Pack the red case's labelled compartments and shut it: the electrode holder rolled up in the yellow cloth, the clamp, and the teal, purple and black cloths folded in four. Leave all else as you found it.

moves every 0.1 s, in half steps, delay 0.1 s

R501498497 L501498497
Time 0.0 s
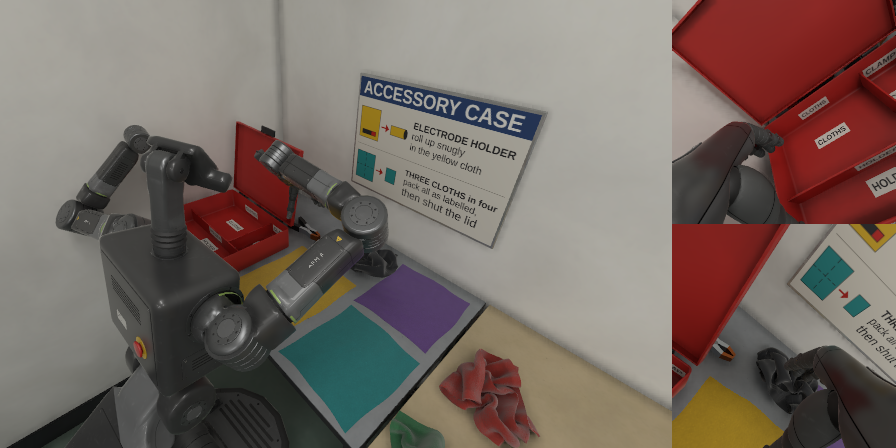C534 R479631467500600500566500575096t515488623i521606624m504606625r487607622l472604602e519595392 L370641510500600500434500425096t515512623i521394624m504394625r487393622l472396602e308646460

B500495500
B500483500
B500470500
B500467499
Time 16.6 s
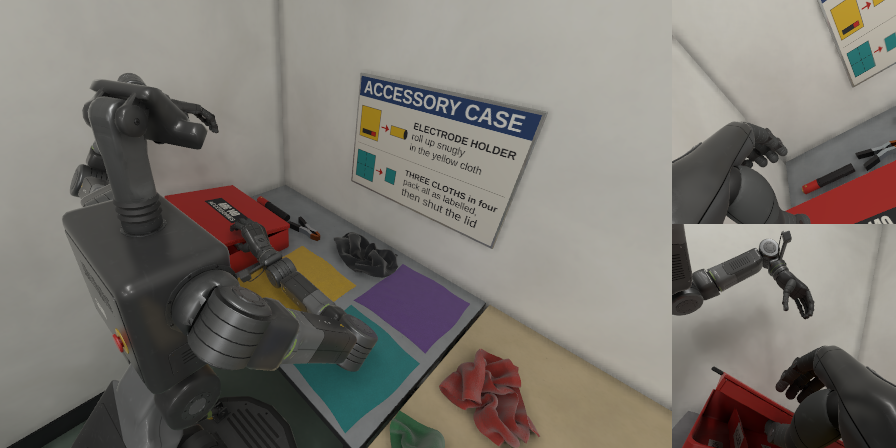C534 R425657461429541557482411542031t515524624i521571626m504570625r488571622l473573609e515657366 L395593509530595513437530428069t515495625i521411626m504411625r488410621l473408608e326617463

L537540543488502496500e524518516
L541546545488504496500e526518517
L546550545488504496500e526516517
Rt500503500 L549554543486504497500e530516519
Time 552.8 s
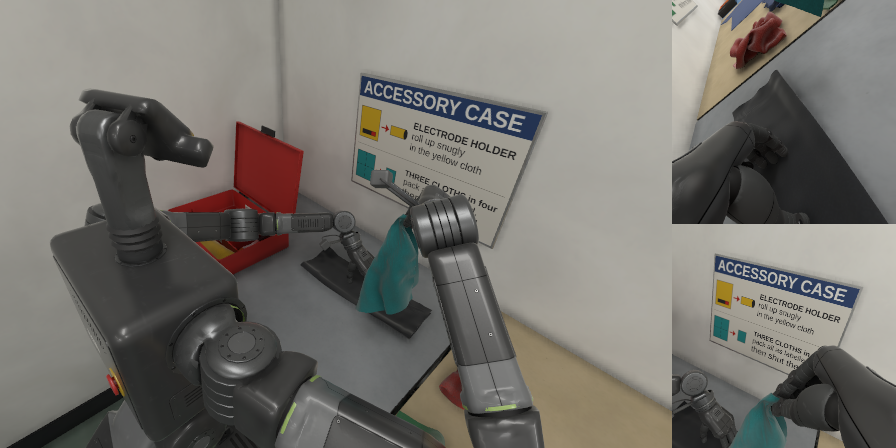C534 R538585383482582555556463574000t515545625i521554627m504549626r487547622l472549609e545601275 L527687441500600500425500566067t515494625i521412626m504412625r487411621l472411609e435635445

hold
Lt501501500m500499501
Li499499500
Lt501501500
Lt501501499
hold
Li500500499
hold
Lm500498501
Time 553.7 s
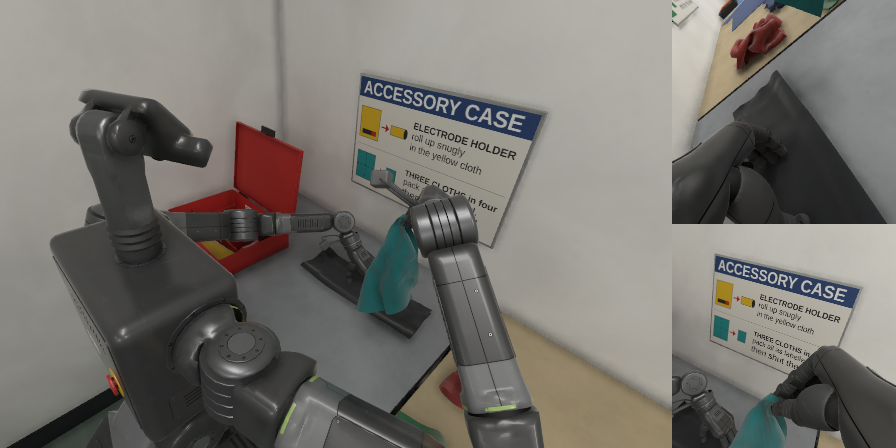C534 R538585383482582555556463574000t515545625i521554627m504549626r487547622l472549609e545601275 L527687441500600500425500566068t515495624i521412625m504412625r487411621l472411609e435635445

Lt500500501
Li500500501
Lt500499501i500501501m500499501r500501500
Lt500499500
Lr500503500l500501500
L497508502500500500500t500494500i500504500m500502500r500506500l500505500
Lt500488500i500507500m500504500l500504500
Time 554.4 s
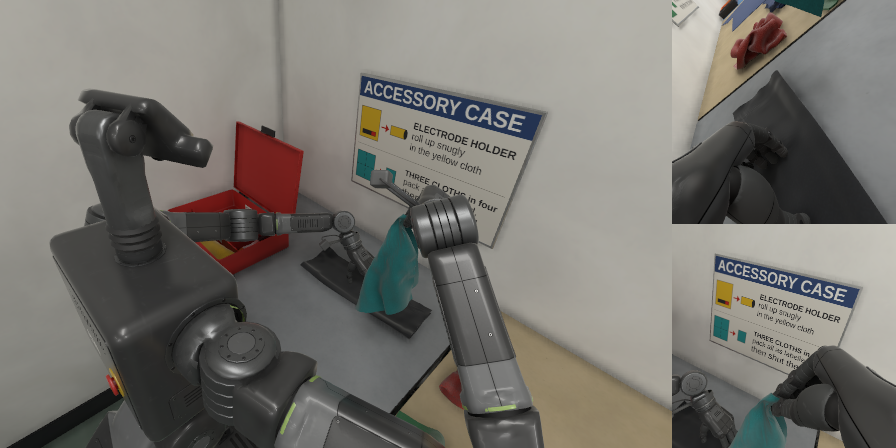C534 R538585383482582555556463574000t515545625i521554627m504549626r487547622l472549609e545601275 L527687441501600500425500566067t515494625i521412626m504412625r487413621l473413610e435635445

L496506500t501480499i500510500m500506500r500504500l500501499
Lt501479498i500510499m500507499r500503500l499499498
Lt501481497i500510499m500508499r500505500l499502498
Lt500491498i500509499m500508499r500509500l499505498
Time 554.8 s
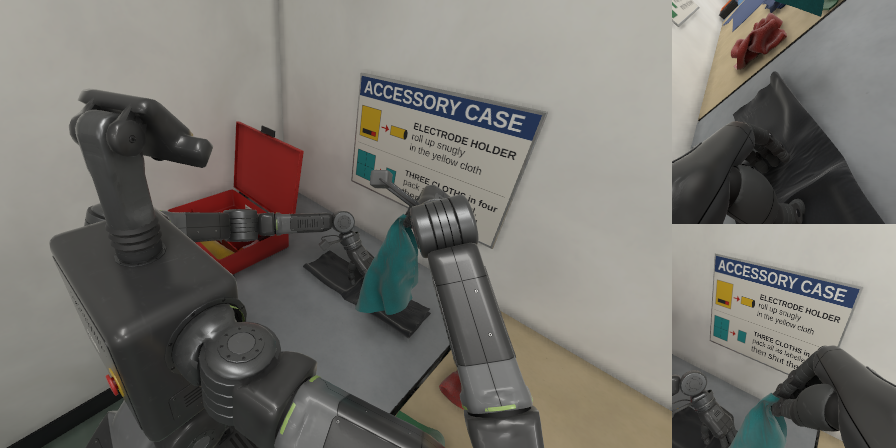C534 R538585383482582555556463574000t515545625i521554627m504549626r487547622l472549609e545601275 L527687441501600500425501566040t516475623i521422625m504419624r487419621l473419610e435635445

Lt500498500i500506500m500505500r500506500l499502499
Lt500507501i500501500m500500501r501500500l500499500
L495504503t499514502i500495500m500495501r500494500l500495500
Lt499514501i500494500r500493500l501495500
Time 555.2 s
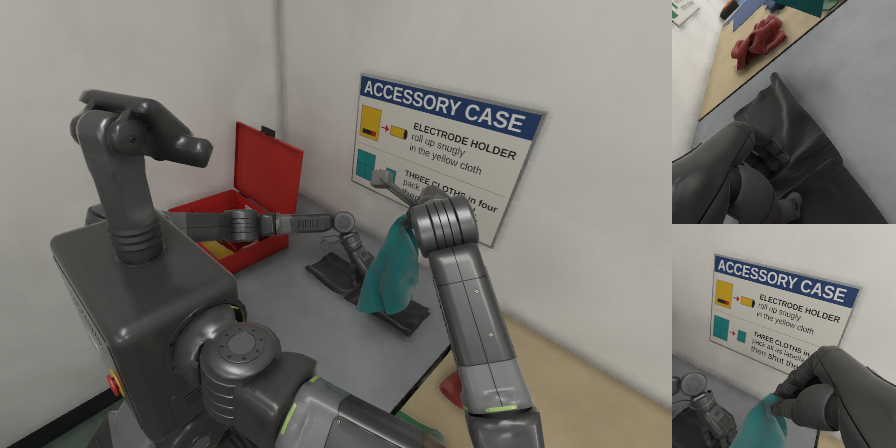C534 R538585383482582555556463574000t515545625i521554627m504549626r487547622l472549609e545601275 L527687441501600500425501566039t516478623i521423625m504423625r488423622l472420609e435635445

Lt499513501i500494501m500494501l500496500
Lt500511501i501495501
Lt500509500m500495500
Lt500504500i501499500m500498501r500502500l500502500
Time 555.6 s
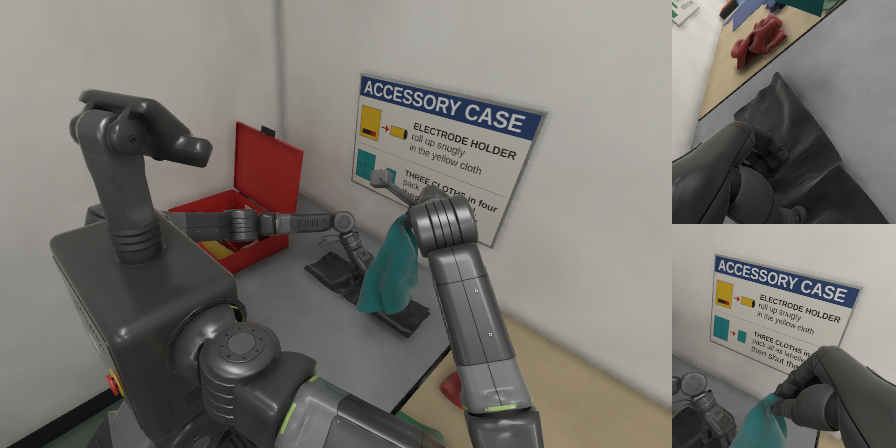C534 R538585383482582555556463574000t515545625i521554627m504549626r487547622l472549609e545601275 L527687441501600500425501566055t515489625i521419626m504419625r487418622l472416609e435635446

Lt501499500m500499500r500503500
Lt501489500i500504500m500503500r500506500l500506500
L496506500t501481498i499508499m500505499
Lt502477497i499511499m500506499
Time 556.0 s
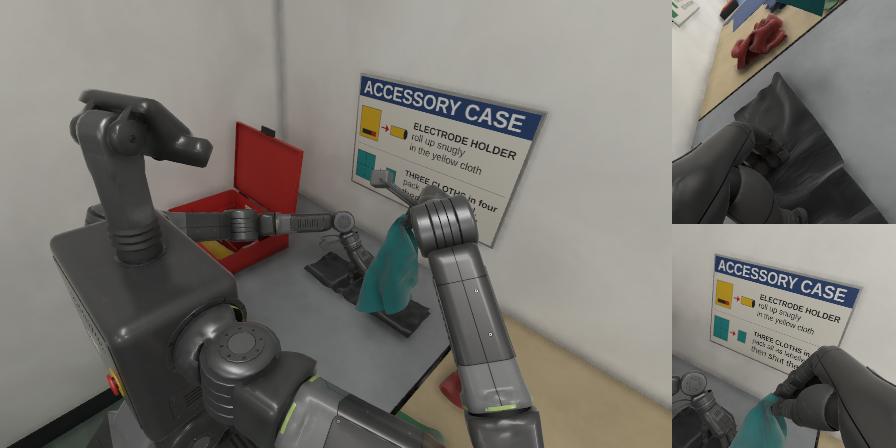C534 R538585383482582555556463574000t515545625i521554627m504549626r487547622l472549609e545601275 L527687441501600500425501566048t515484624i521421626m504420625r487423622l472421609e435635446

Lt501480496i500511498m500507499r500503500l500503500
Lt501491498i500509499m500506500r500505500l500505500
L497506502t500499500i500506499m500503500r500504500l500504500
Lt499508502i500500501m500500501r500500501l501500500
